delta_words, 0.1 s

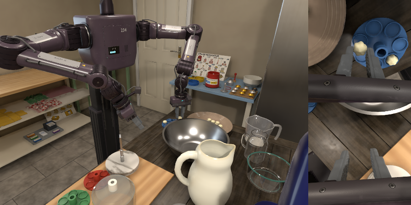R -63 464 755, 51 85 13, 25 0 -97, 35. L 147 558 1002, 0 100 0, -96 0 -28, 21. Base. Camera 618, 0 43 90, 100 0 0

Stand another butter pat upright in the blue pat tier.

R right 0 L left 49 down 2 near 11 cw 4 close 1 B500500500
